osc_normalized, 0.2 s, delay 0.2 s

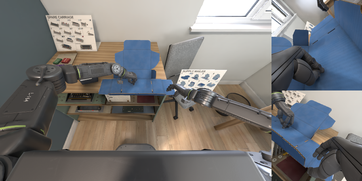R 452 -219 852, 17 39 -91, 95 18 26, 26, tips 13 19 105, 18 57 105, 3 60 105, -10 59 102, -23 64 91. L 565 15 813, 3 -9 -100, -30 95 -10, 0, tips 12 -39 99, 20 -37 104, 3 -40 103, -10 -42 102, -23 -44 92. Base. Head 0 54. Camera 125 -2 1339, 58 0 -81, 0 -100 0

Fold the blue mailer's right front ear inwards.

[-0.126, 0.036, -0.029, 0.014, 0.011, -0.046, 0.64, 0.000, 0.014, 0.000, 0.000, -0.016, 0.000, 0.001, -0.015, 0.000, 0.000, -0.026, 0.000, 0.000, -0.018, 0.000, 0.000, 0.000, 0.000, 0.000, 0.000, 0.000, 1.00, 0.000, 0.000, 0.000, 0.000, 0.000, 0.000, 0.000, 0.000, 0.000, 0.000, 0.000, 0.000, 0.000, 0.000, 0.000, 0.000, 0.000, 0.000, 0.000, 0.000]
